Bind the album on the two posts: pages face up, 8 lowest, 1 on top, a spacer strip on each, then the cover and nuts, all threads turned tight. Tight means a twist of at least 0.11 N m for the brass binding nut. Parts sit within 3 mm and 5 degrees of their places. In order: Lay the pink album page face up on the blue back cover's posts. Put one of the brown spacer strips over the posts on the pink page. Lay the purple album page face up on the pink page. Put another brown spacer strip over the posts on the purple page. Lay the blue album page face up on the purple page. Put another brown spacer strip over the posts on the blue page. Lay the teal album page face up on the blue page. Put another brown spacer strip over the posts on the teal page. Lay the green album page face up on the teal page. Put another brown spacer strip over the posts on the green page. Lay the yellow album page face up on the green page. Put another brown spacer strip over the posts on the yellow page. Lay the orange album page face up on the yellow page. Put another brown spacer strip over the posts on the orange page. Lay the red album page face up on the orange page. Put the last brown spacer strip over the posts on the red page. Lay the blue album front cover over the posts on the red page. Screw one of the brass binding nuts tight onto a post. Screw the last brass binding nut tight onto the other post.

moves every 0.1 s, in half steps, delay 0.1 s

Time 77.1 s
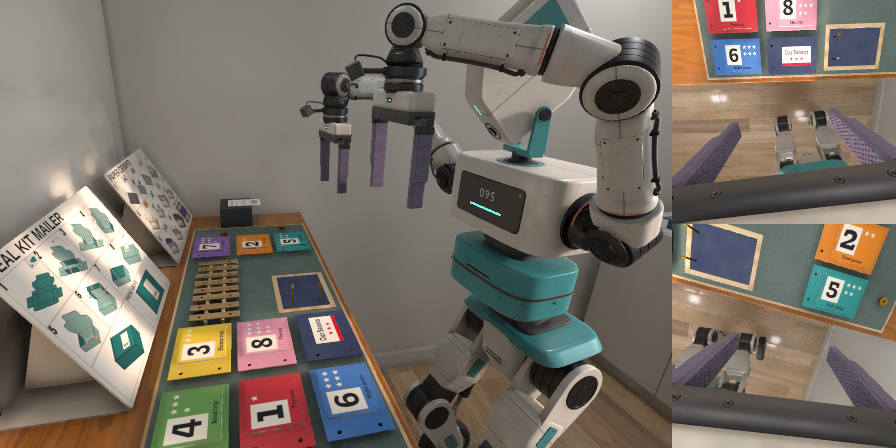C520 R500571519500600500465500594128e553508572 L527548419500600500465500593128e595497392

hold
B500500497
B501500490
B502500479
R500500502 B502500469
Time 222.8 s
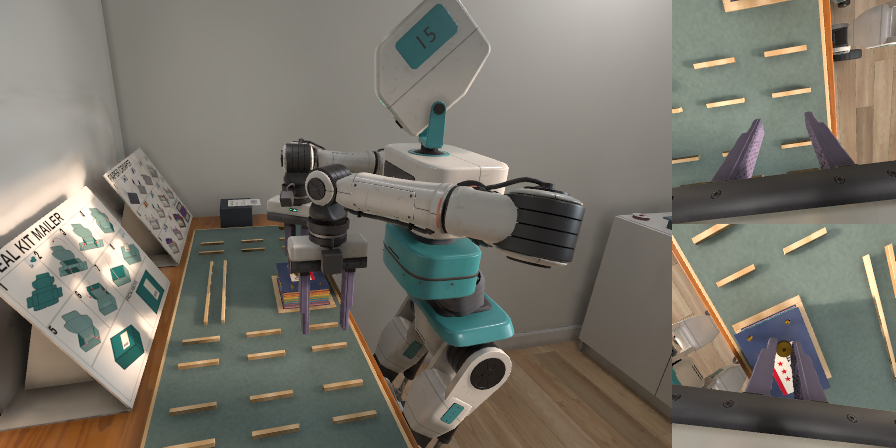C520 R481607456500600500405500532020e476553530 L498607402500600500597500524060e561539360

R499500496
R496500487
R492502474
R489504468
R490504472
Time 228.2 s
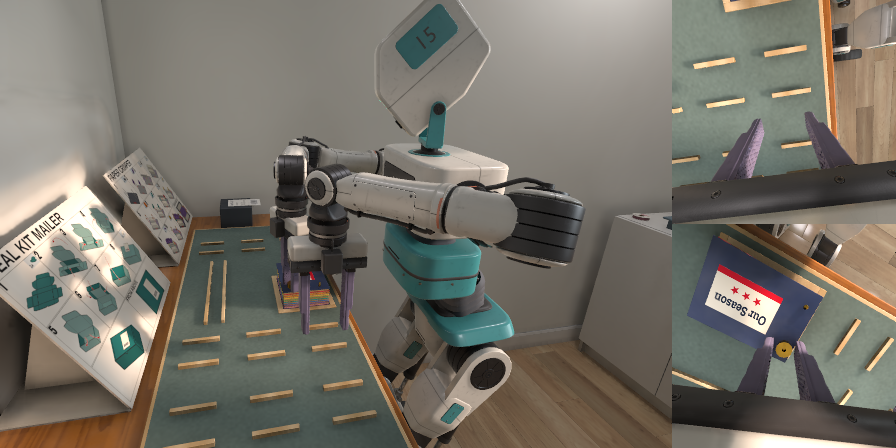C520 R479612448500600500563500423030e478550523 L498607402499600500597500524060e561539360

R500500500500386500500
R500500500500384500500
R500500500500384500500
R500500500500384500500
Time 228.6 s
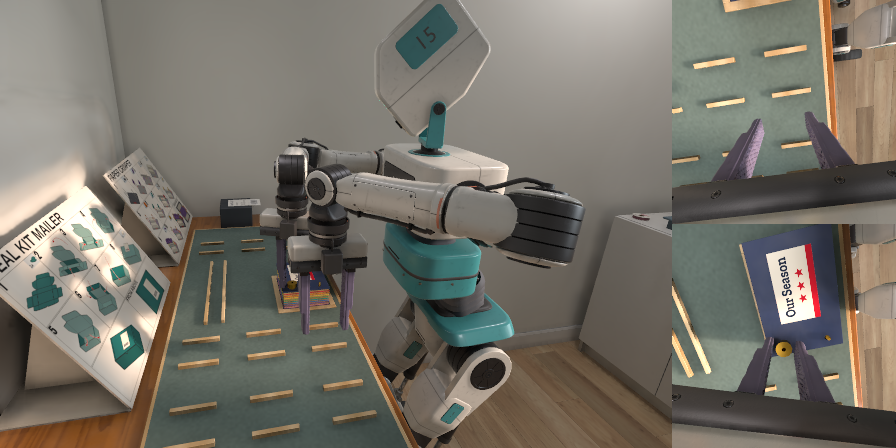C520 R479611448500600500600500500030e478552523 L499607402500600500597500524060e561539360

R500500500500384500500
R500500500500386498500
R500500500500386498500
R500500500500384500500
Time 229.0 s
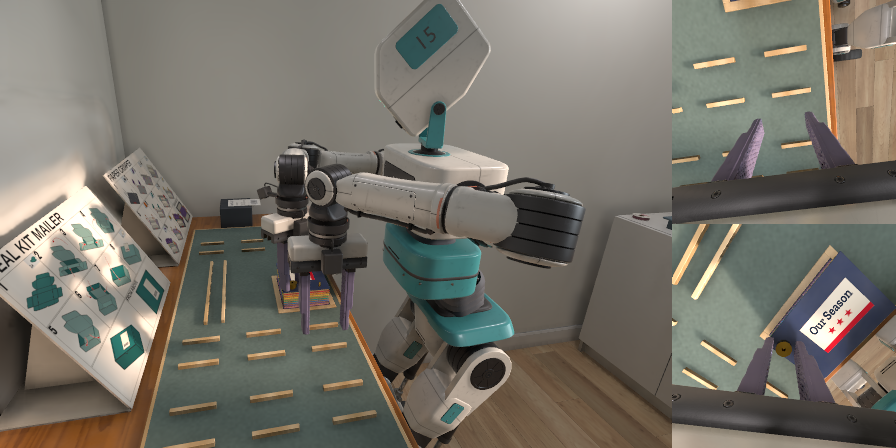C520 R479611448500600500564500577030e478553523 L499607402500600500597500524060e561539360

R500498500500384500500
R500498500500384500500
R500500500500384500500
R500500500500384500500
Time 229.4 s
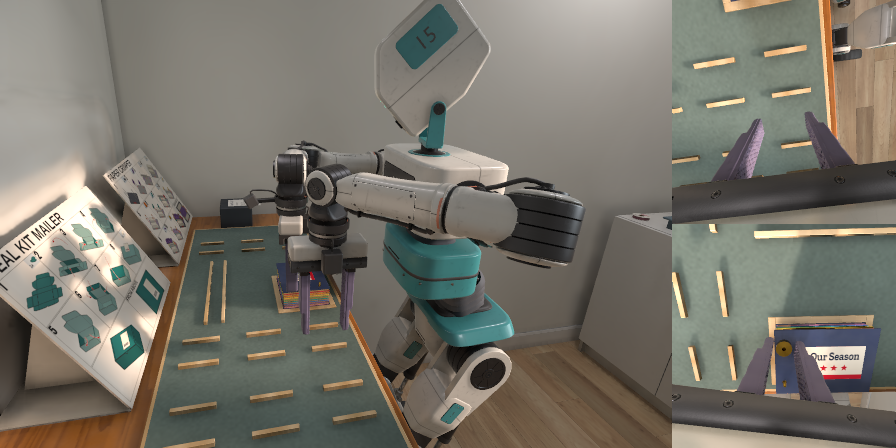C520 R479611448500600500481500598030e478554523 L499607402500600500597500524060e561539360

R500500500500386500482
R500500500500398500500
R500500500500414500500
R500500500500450500500
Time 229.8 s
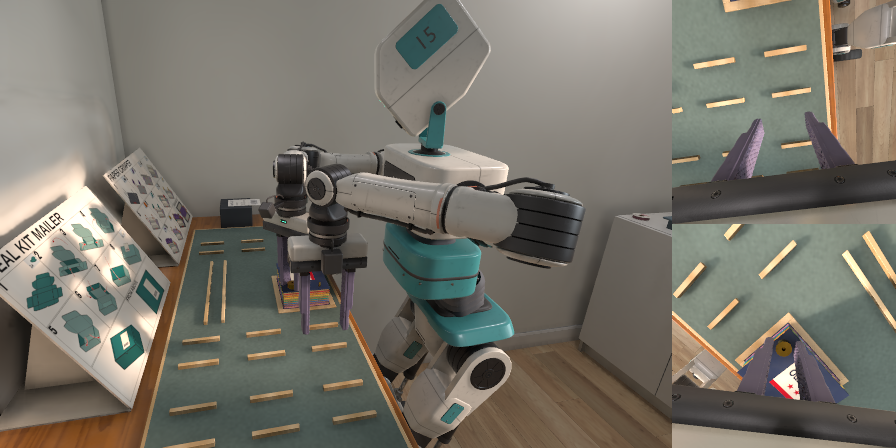C520 R479611448500600500414500551030e478554522 L499607402500600500597500524060e561539360

R500500500500484500500
hold
hold
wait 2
R500500500500536502500
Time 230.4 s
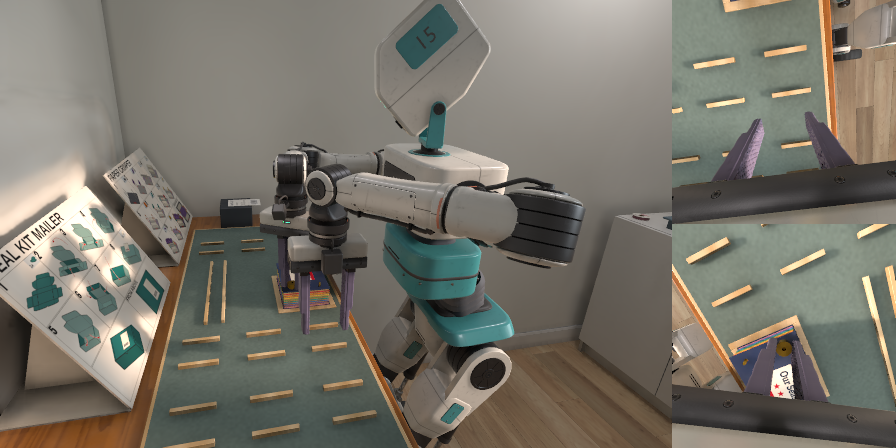C520 R479611448500600500405500531021e478555522 L499607402500600500597500524060e561539360

R500500500500574502500
R500500500500598500500
R500500500500610500500
R500500500500614500500
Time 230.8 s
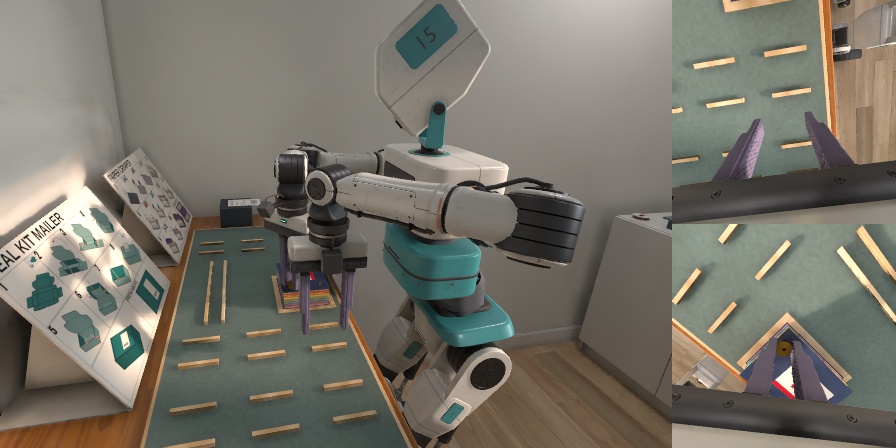C520 R479611448500600500423500563021e478554523 L499607402500600500597500524060e561539360

R500500500500616500500
R500500500500616500500
R500500500500614500500
R500500500500616500500
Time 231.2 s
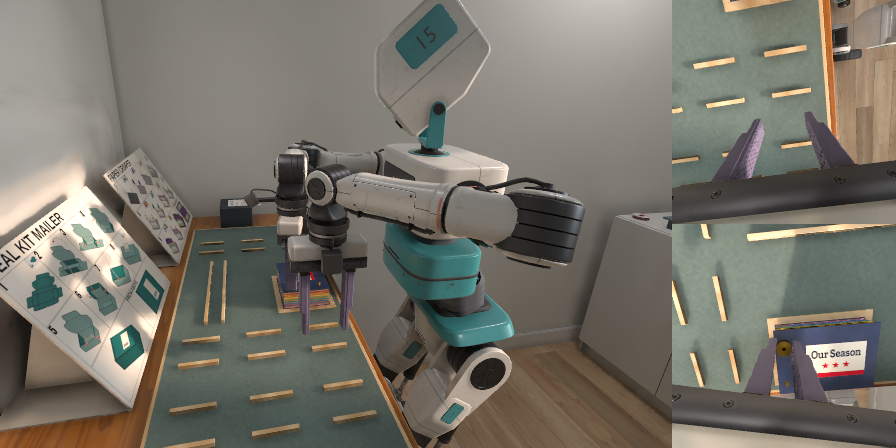C520 R479611448500600500499500600021e478553523 L499607402500600500597500524060e561539360

R500500500500616500500
R500500500500616500500
R500500500500616500500
R500500500500616500500
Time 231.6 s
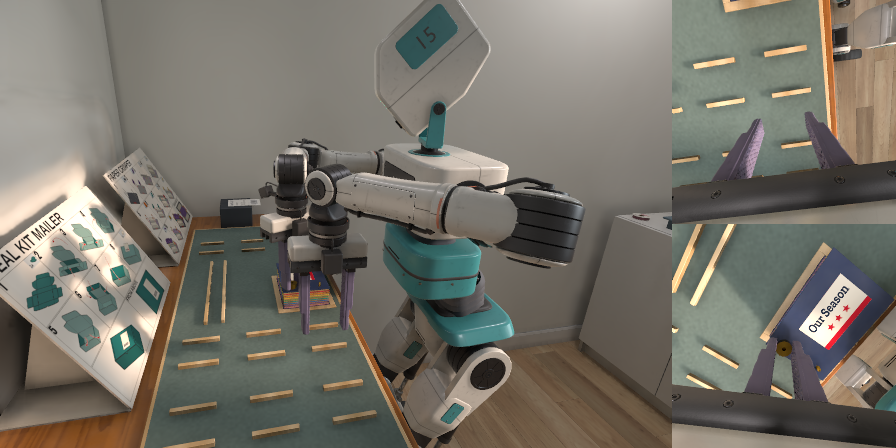C520 R479611448500600500576500565021e478552523 L499607402500600500597500524060e561539360

R500500500500616500500e499500504
R500500500500614500500
R500500500500614500500
R500500500500616500500
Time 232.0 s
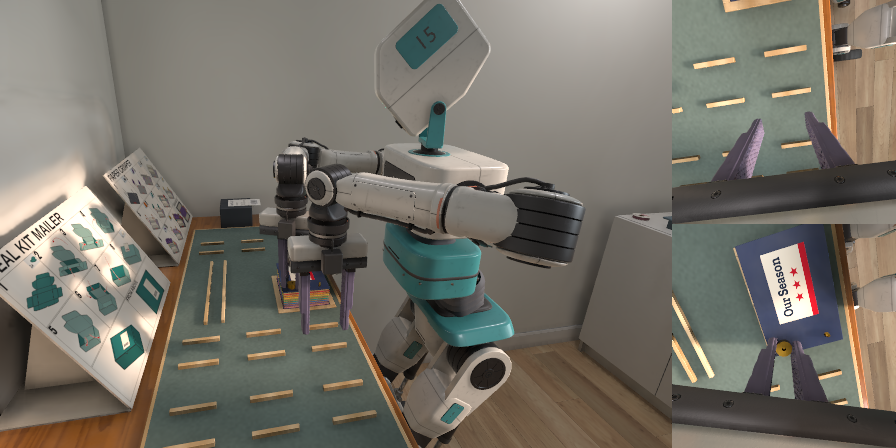C520 R479611448500600500596500472021e478551523 L498607402500600500597500524060e561539360

R500500500500616500500
R500502500500616500500
R500502500500616500500
R500502500500616500500
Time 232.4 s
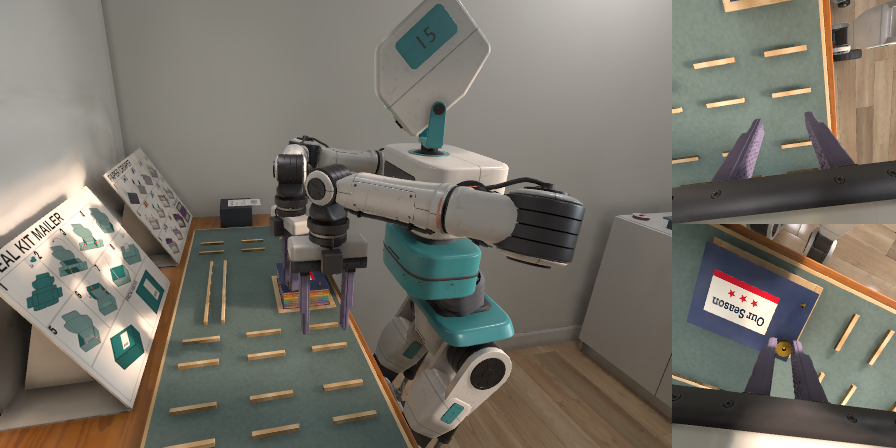C520 R479611448500600500539500408021e478550523 L499607402500600500597500524060e561539360

R500502500500616500500
R500502500500614500500
R500502500500612500510
R500502500500604500500
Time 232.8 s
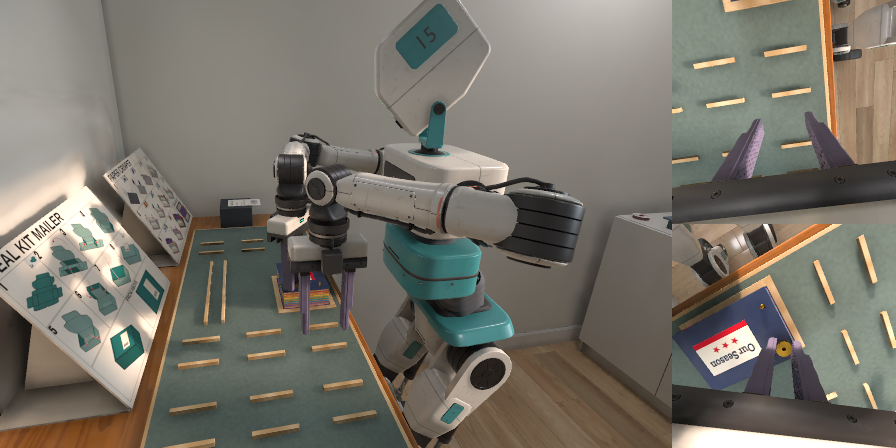C520 R479611448500600500463500407021e479547523 L499607402500600500597500524060e561539360

R500502500500586500500
R500502500500538500500
R500500500500494500500
R500500500500474500500
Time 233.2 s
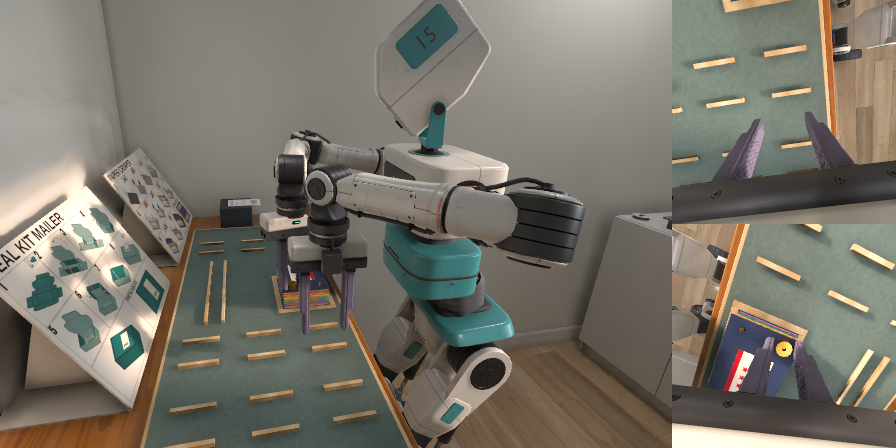C520 R479612448500600500413500451031e479546523 L499607402500600500597500524060e561539360

R500500500500470500500
R500500500500470500500
R498498500500466500500
R498500500500436500500
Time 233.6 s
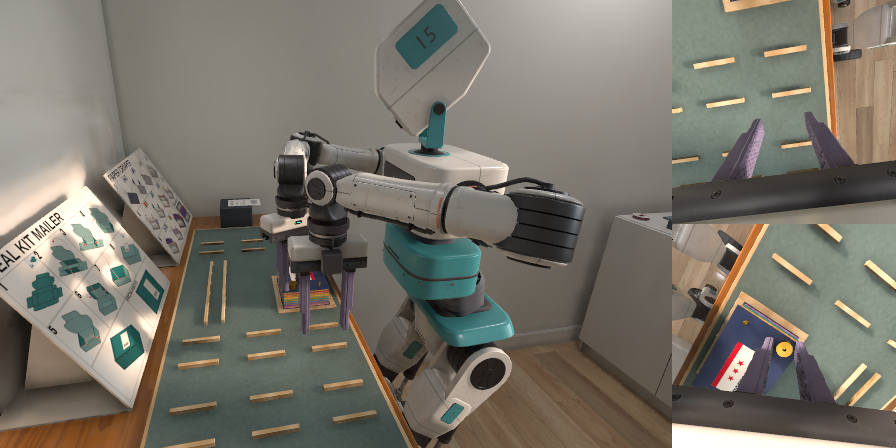C520 R479612448500600500425500434031e479547523 L499607402500600500597500524060e561539360

R500500500500402500500
R502500500500388500500
R500500498500384500500
R500500498500384502500
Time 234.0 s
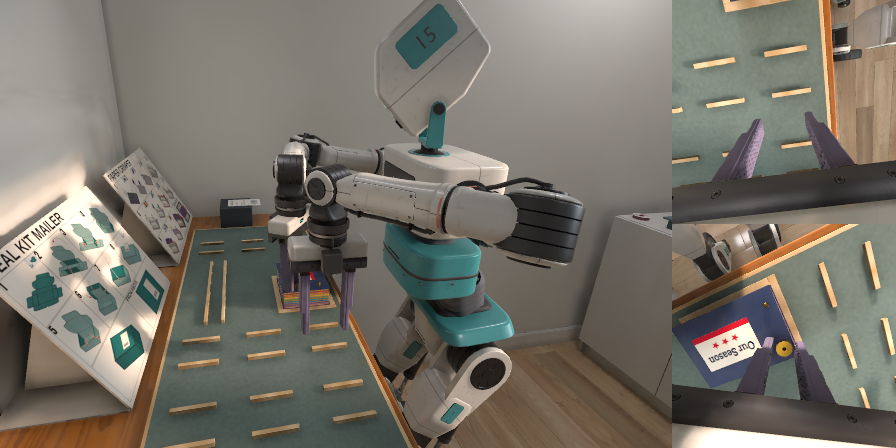C520 R479611448500600500480500402031e479548523 L499607402500600500597500524060e561539360

R500500500500384502500
R500500502500384500500
R500500500500384500500
R500500500500386500500
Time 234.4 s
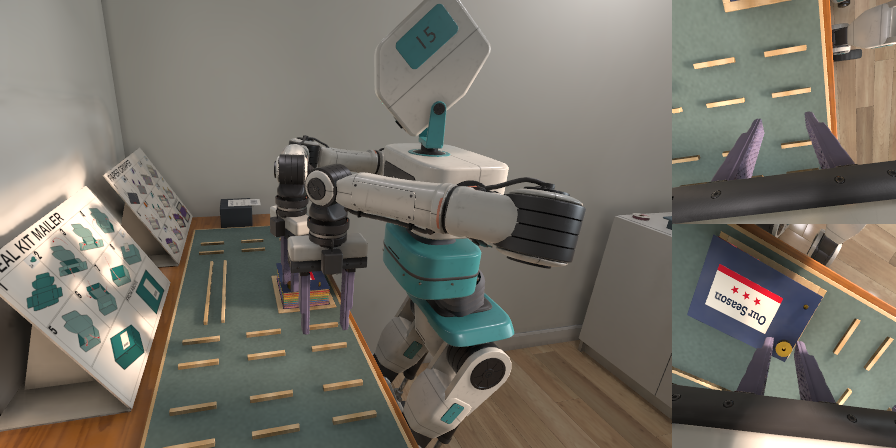C520 R479611448500600500564500423031e478550523 L499607402499600500597500524060e561539360

R500500500500386500500
R500500500500384500500
R500500500500384500500
R500500500500384500500
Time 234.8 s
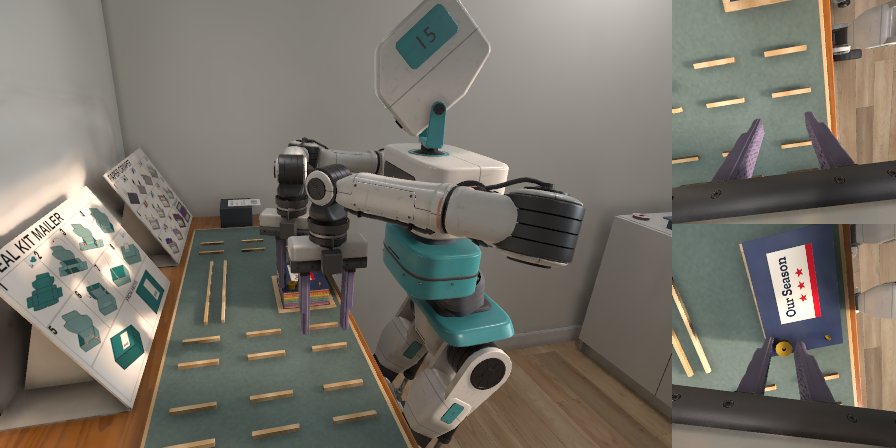C520 R479611448500600500600500500031e478551523 L499607402500600500597500524060e561539360

R500500500500384500500
R500500500500384500500
R500500500500386500500
R500500500500386500500
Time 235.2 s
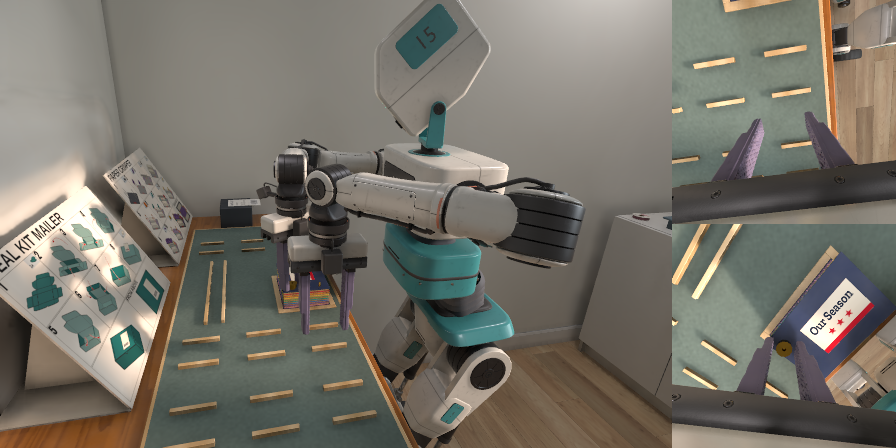C520 R479611448500600500563500577031e478553523 L499607402500600500597500524060e561539360

R500500500500384500500
R500500500500384500500
R500500500502384500500
R500502500502384500500
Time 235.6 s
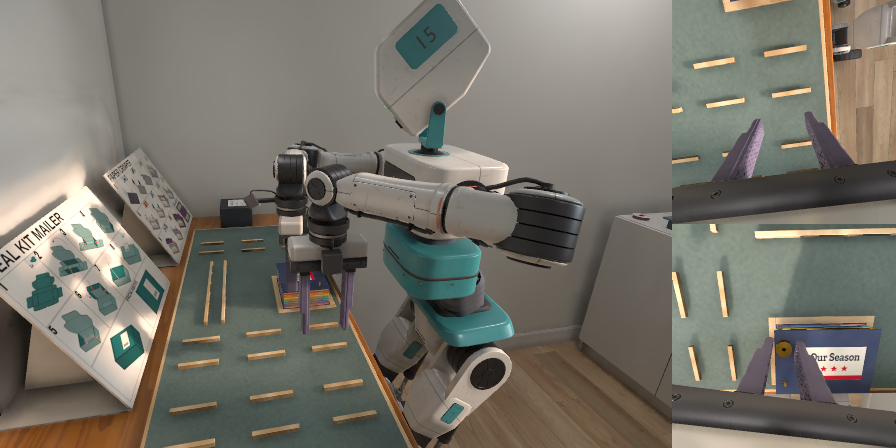C520 R479611448500600500481501598031e478554523 L499607402500600500597500524060e561539360

R500502500500388500481
R500500500500398500500
R500500500500414500500
R500500500500448500500
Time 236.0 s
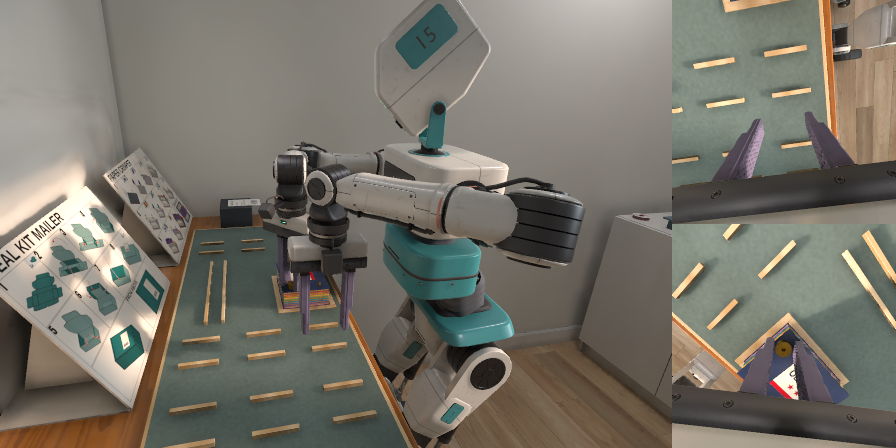C520 R479612448500600500414500551022e478554522 L498607402500600500597500524060e561539360

hold
hold
hold
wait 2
R500500500500536500500
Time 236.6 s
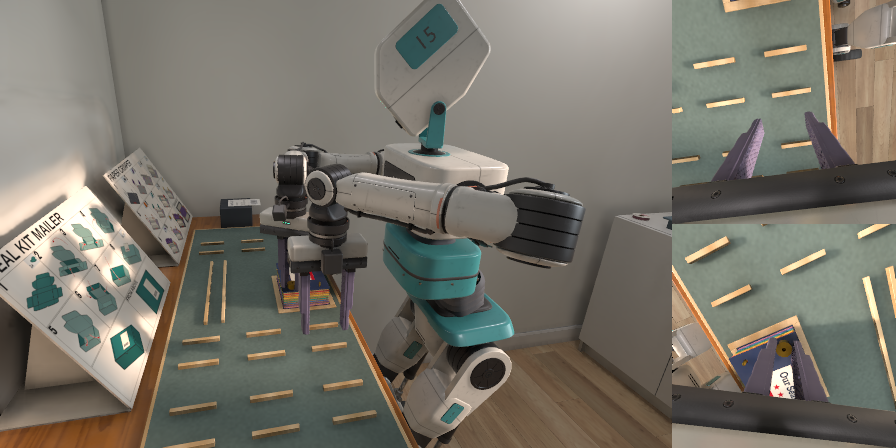C520 R479612448500600500405500531022e478554522 L499607402500600500597500524060e561539360

R500500500500576500500
R500500500500598500500
R500500500500608500500
R500500500500614500500
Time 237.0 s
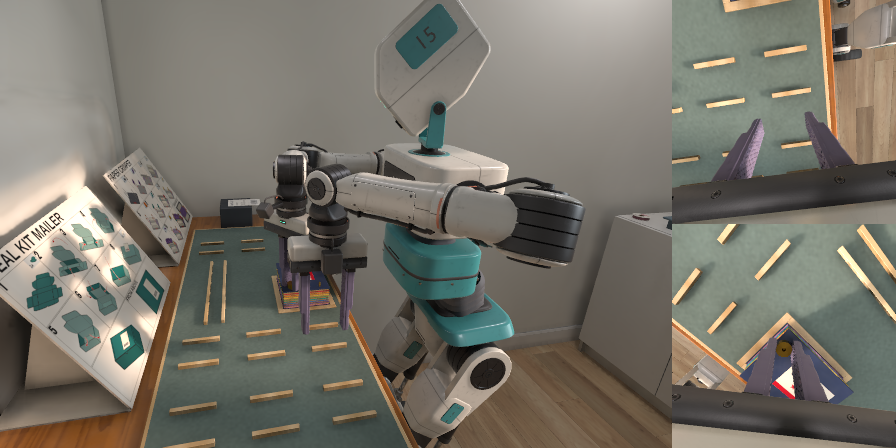C520 R478612448500600500430500571022e478554522 L498607402500600500597500524060e561539360

R500500500500616500500
R500500500500616500500
R500500500500616500500
R500500500500616500500e500500500
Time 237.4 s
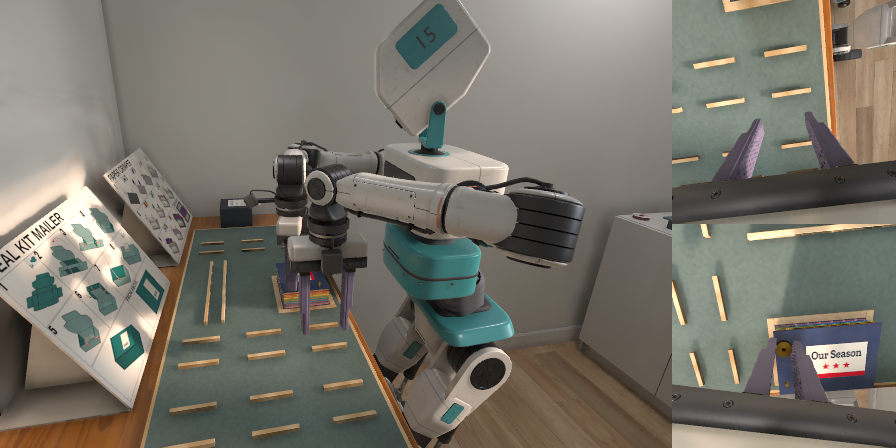C520 R478612448500600500509500600022e478553523 L499607402500600500597500524060e561539360

R500500498500616500500
R500500498500616500500
R500500498500616500500
R500500500500616500500
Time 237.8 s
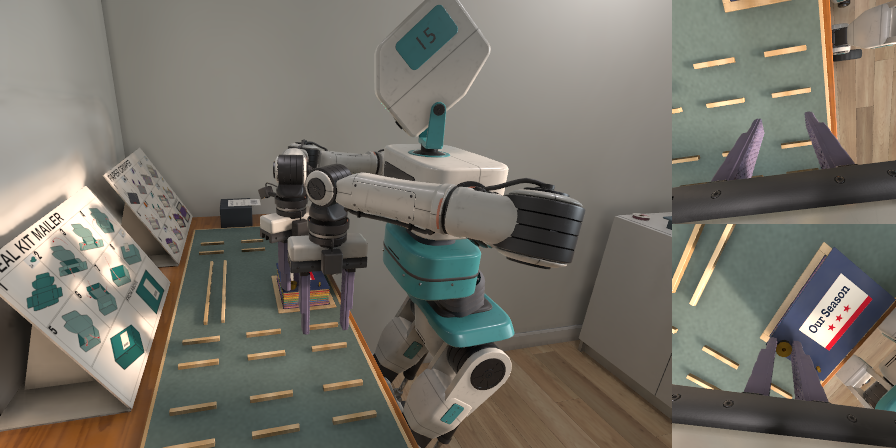C520 R479612448500600500583500556022e478553523 L499607402500600500597500524060e561540360

R500500500500614500500
R500500500500614500500
R500500500500616500500
R500500500500616500500
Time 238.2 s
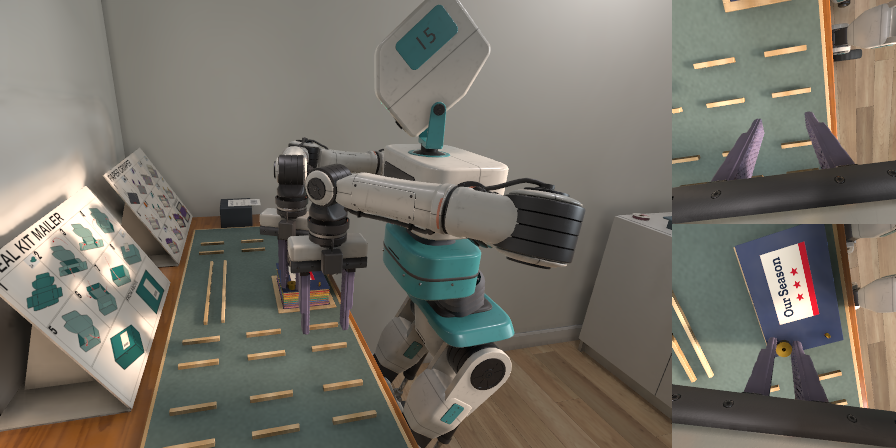C520 R479612448500600500598500483022e478551523 L499607402499600500597500524060e561540360

R500500500500616500500
R500500500500616500500e500498500
R500500500500616500500
R500500500500616500500
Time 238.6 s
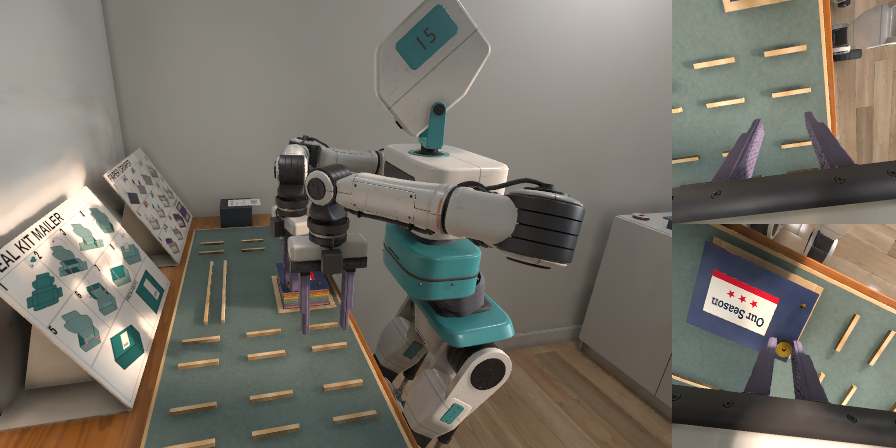C520 R479612448500600500549500413022e478550523 L499607402500600500597500524060e561539360

R500500500500616500500
R500500500500616500500
R500500500500614500510
R500500500500602500509
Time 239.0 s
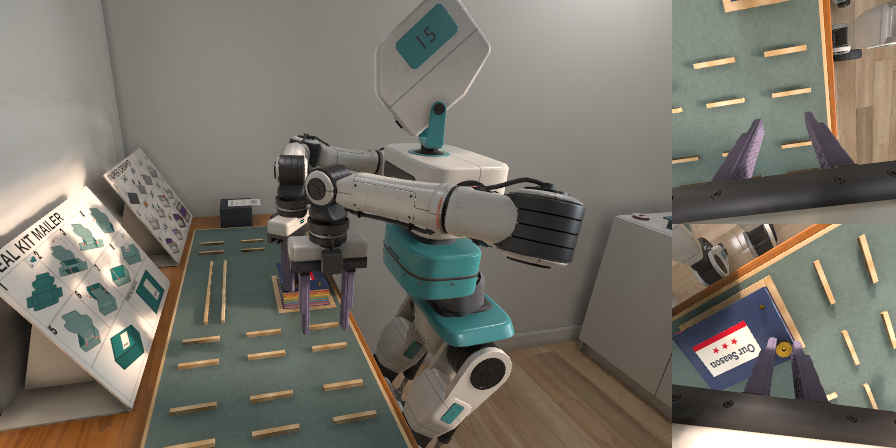C520 R479612448500600500453500412022e479548523 L499607402500600500597500524060e561539360

R500500500500580500500
R500500500500514500500
R500500500500446500500
R500500500500406500500
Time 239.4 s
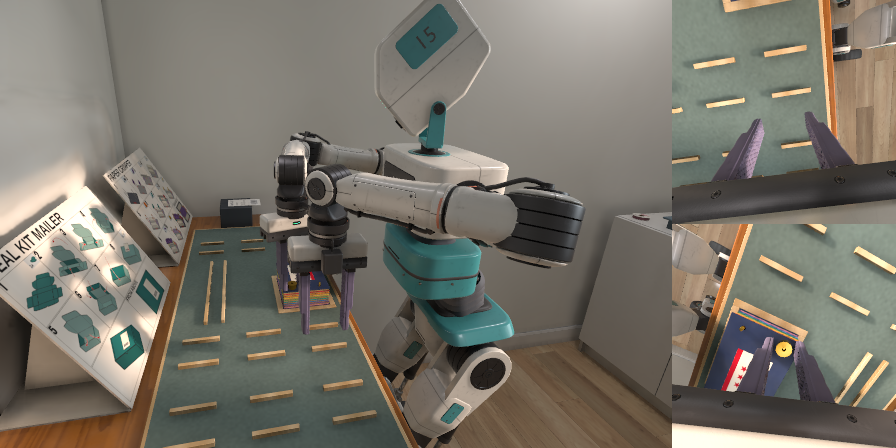C520 R479612448500600500417500445031e479547523 L499607402500600500597500524060e561539360

R500500500500390500500
R500500500500386500500
R500500500500384500500
R500500500500384500500
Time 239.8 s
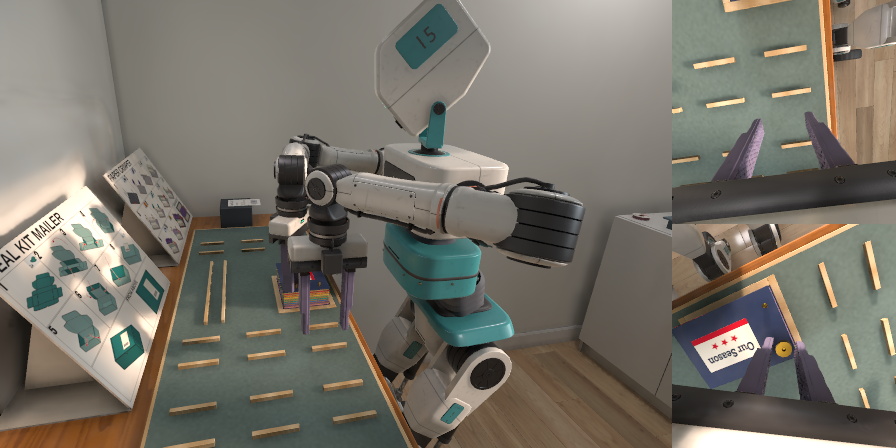C520 R479612448500600500480500402031e479549523 L499607402500600500597500524060e561539360

R500500500500384500500
R500500500500384500500
R500500500500384500500
R500500500500384500500
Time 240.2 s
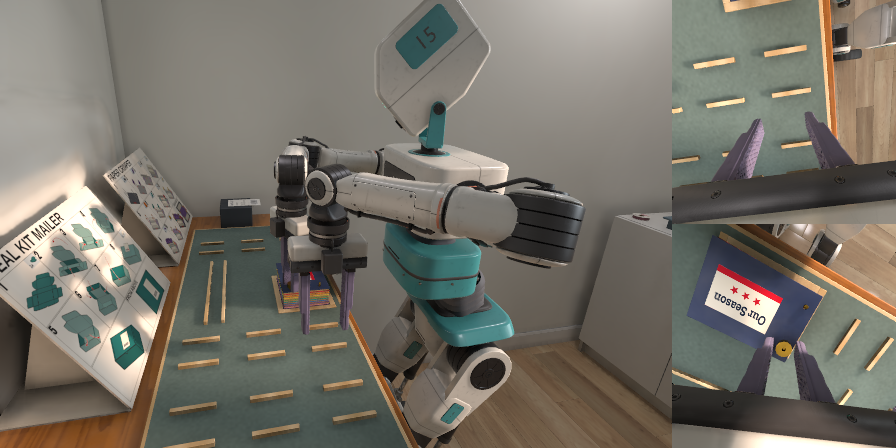C520 R479612448500600500555500416031e478550523 L499607402500600500597500524060e561539360

R500500500500386500500
R500500500500386500500
R500500500500384500500
R500500500500384500500
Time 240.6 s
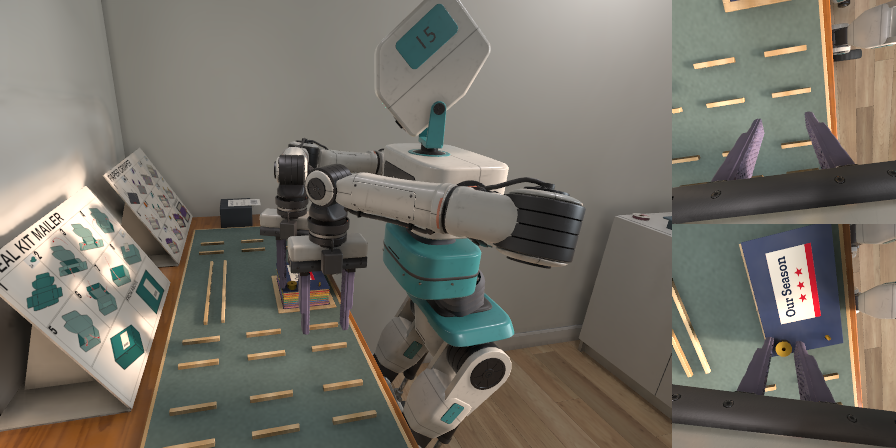C520 R479612448500600500600500500031e478552523 L499607402500600500597500524060e561539360

R500500500500384500500
R500500500500384500500
R500500500500386500500
R500500500500386500500
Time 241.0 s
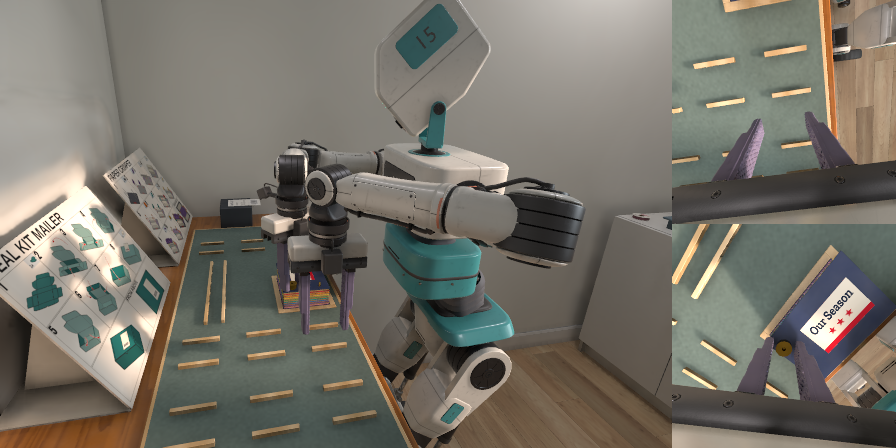C520 R479612448500600500563500577031e478553523 L499607402500600500597500524060e561539360

R500498500500384500500
R500498500502384500500
R500500500502384500500
R500502500500384500500
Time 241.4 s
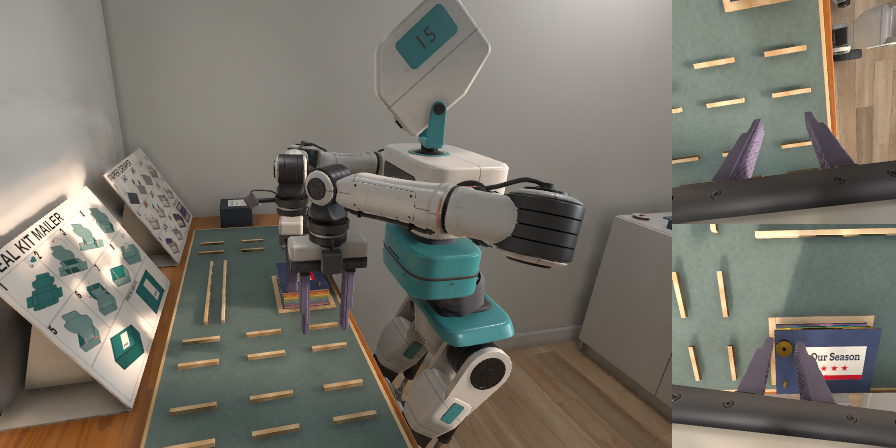C520 R479611448500600500492500600031e478554523 L499607402500600500597500524060e561539360

R500500500500386500481
R500500500500398500500
R500500500500414500500
R500500500500450500500
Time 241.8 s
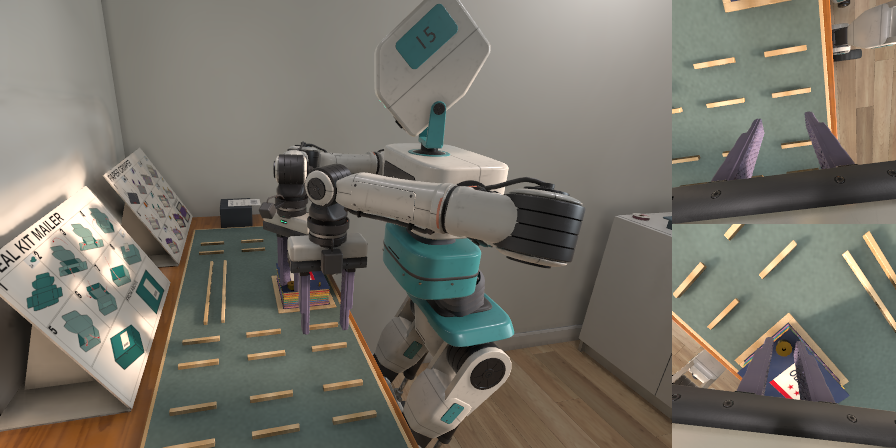C520 R479611448500600500419500558031e478554522 L498607402500600500597500524060e561539360

R500500500500482500500
hold
hold
hold
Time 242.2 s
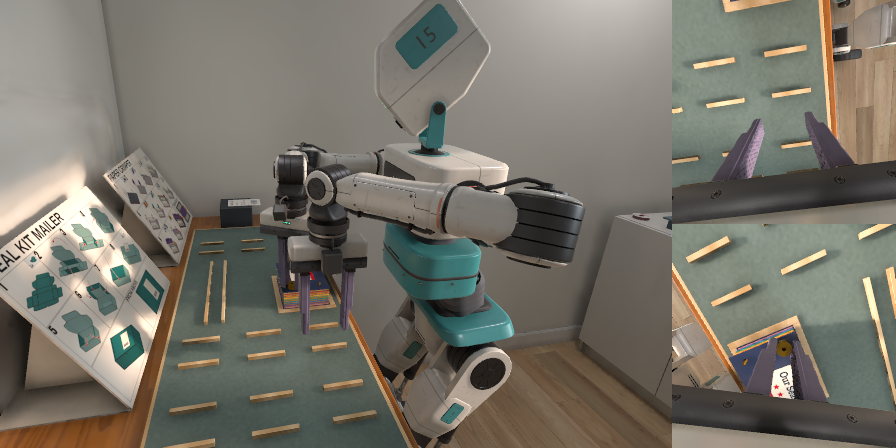C520 R479612448500600500405500530020e478555522 L499607402500600500597500524060e561539360

hold
R500500500500538500500
R500500500500576500500
R500500500500598500500
R500500500500610500500
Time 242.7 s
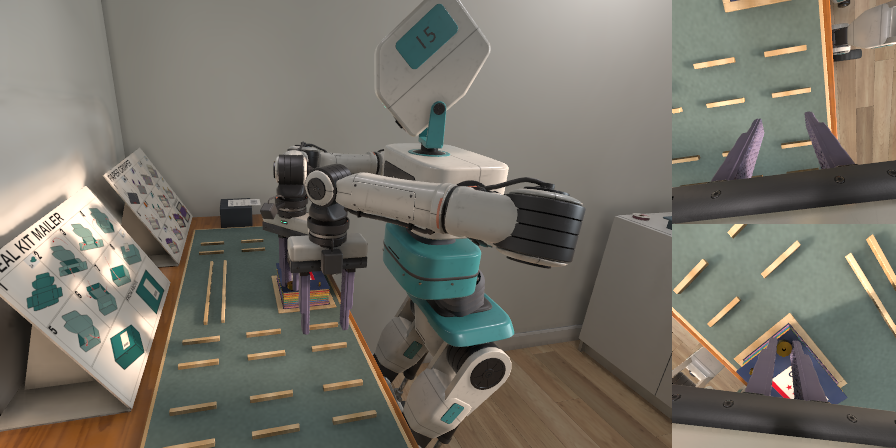C520 R479612448500600500422500563020e478554523 L499607402500600500597500524060e561539360

R500500500500614500500
R500500500500616500500
R500500500500616500500
R500500500500616500500
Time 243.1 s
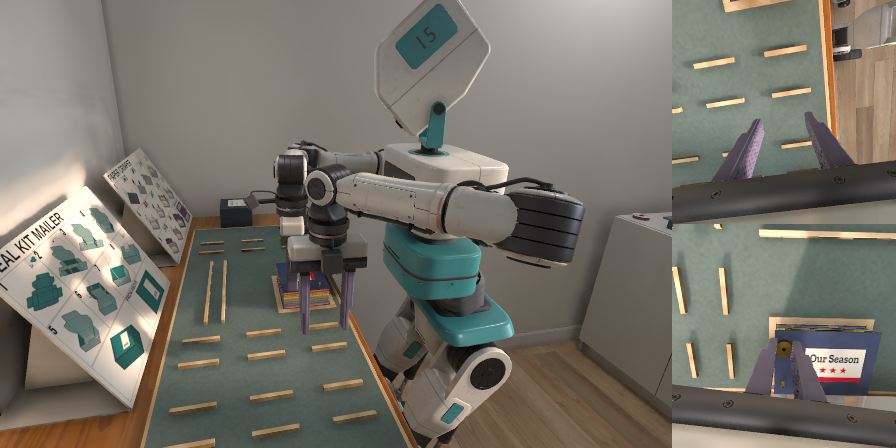C520 R479612448500600500499500600020e478553523 L499607402500600500597500524060e561539360

R500500500500616500500
R500500500500616500500e500500498
R500500500500614500500
R500500500500614500500
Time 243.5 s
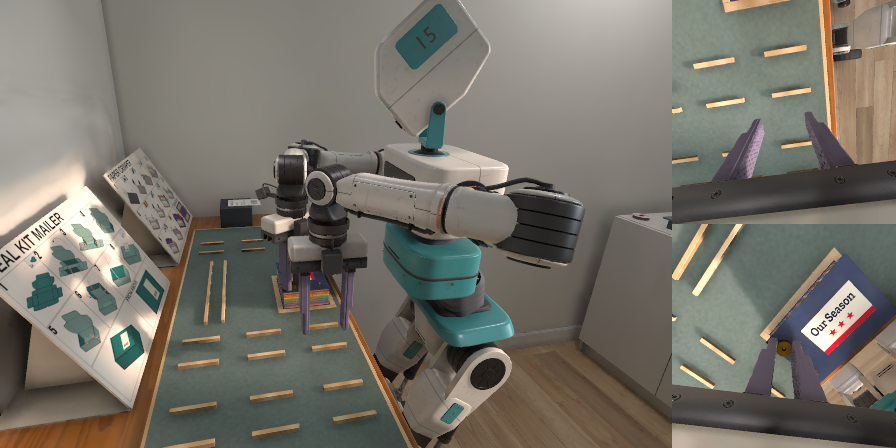C520 R479612448500600500576500565020e478553523 L499607402500600500597500524060e561539360

R500500500500616500500
R500500500500618500500
R500500498500618500500
R500500500500494500500
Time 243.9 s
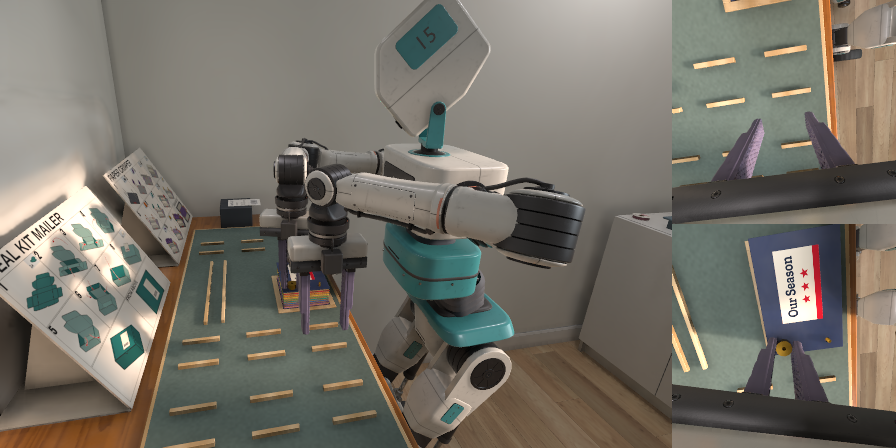C520 R479612448500600500599500484022e478552523 L498607402500600500597500524060e561539360

R500500500500444500500
hold
hold
hold
R500500500500516500500
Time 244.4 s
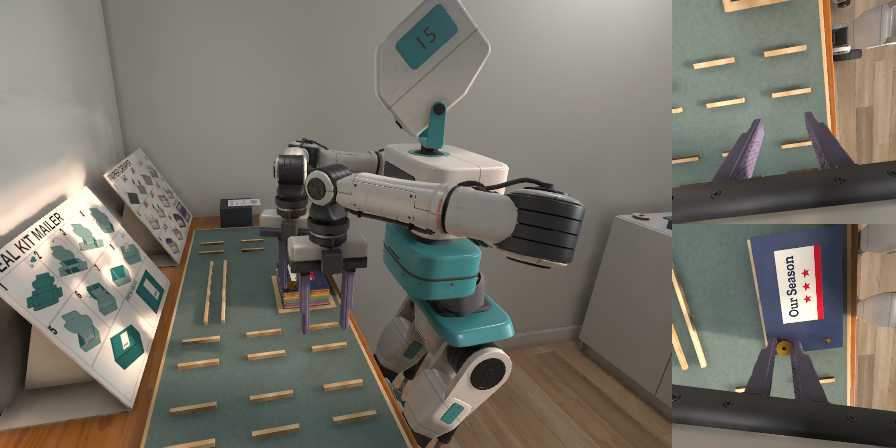C520 R479612448500600500600500497021e478552523 L499607402499600500597500524060e561539360

R500500500500532500500
R500500500500538500500
R500500500500536500500
R500500500500522500500
